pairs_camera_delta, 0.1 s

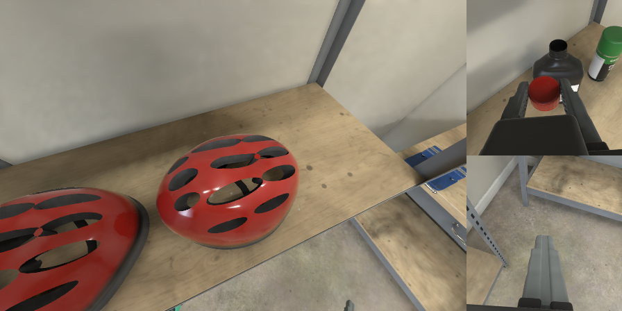R 418 535 615, 61 -3 79, 61 66 -44, 0. L -90 243 633, 24 -33 91, 96 24 -16, 39. Base. Camera 913, 0 -55 -83

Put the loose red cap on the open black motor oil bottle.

R: position x=+0 y=+0 z=+0 | L: position x=+32 y=-45 z=+19 rotation rx=+0.5 ry=-6.1 rz=-9.2 grip=-39 | base forward=+0 left=+0 turn_left=+0.0
